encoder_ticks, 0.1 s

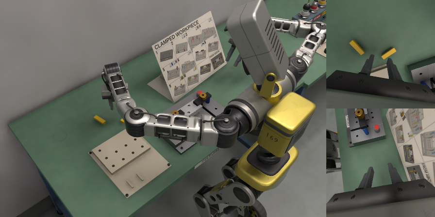R joints 103 84 -98 120 -63 75 -52, 351 -259 150, 4 50 -86, 100 -8 0, 41. L joints 89 40 -88 66 89 -90 -15, 557 292 90, 0 0 -100, -66 -75 0, 37. Torso joints 407. Base. Camera -303 875 1185, 48 -48 -74, -71 -71 1
3223,3006,935,3416,1334,2897,1458,41,3059,2507,1042,2801,3060,1019,1873,37,407,0,0,2048

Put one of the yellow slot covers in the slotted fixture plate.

3223,3006,935,3416,1334,2897,1457,41,3047,2471,1054,2660,3048,1024,2008,34,407,0,0,2048
